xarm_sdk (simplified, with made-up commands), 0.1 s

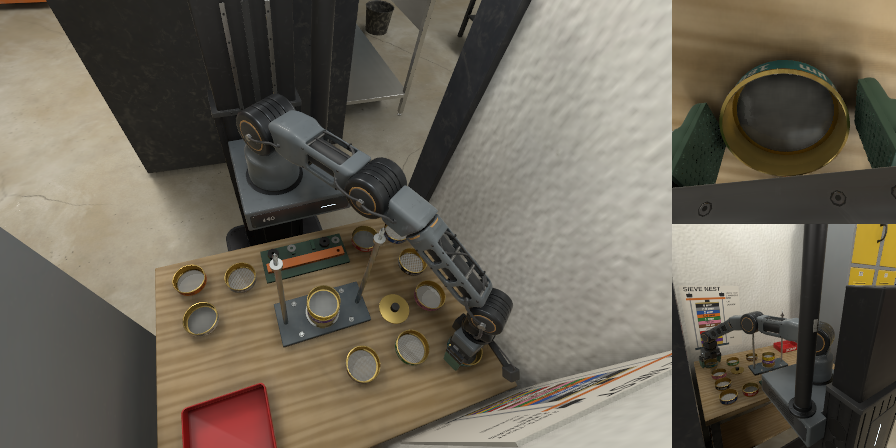R 637 331 24, 19 6 -98, 28 -96 0, 94. Base. Camera 689 -90 807, -52 25 -82, 33 94 8
arm.set_servo_cartesian([637.0, 331.3, 24.2, 180.0, -11.5, 16.3])
arm.set_gripper_position(850)
base.move(0.0, 0.0, 0.0)

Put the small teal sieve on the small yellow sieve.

arm.set_servo_cartesian([636.8, 331.4, 24.0, 180.0, -11.5, 16.3])
arm.set_gripper_position(488)
